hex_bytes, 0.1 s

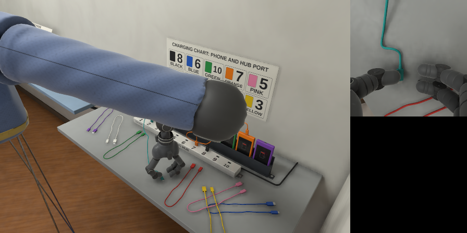R -37 797 777, -3 100 -4, 91 4 41, 26, tips 0 -25 159, 15 23 160, -15 23 160. Base. Camera 1661, 0 54 84, 100 -1 0

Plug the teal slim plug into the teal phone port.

8017F4815800800800D4A800800800800800800800800800800800800
